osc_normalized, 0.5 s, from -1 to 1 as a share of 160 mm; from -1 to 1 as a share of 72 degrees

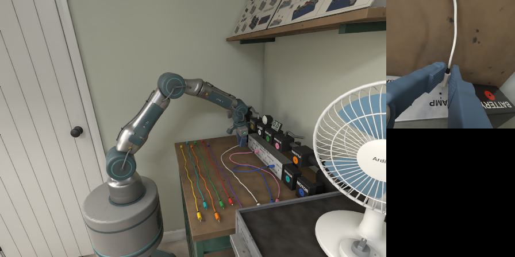R 666 204 39, 16 26 -95, -5 96 26, 10. Base. Camera 268 -860 568, 11 93 -35, 99 -14 -7

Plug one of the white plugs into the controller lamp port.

[0.064, 0.001, 0.000, -0.002, 0.006, 0.004, 0.83, 0.000, 0.000, 0.000]
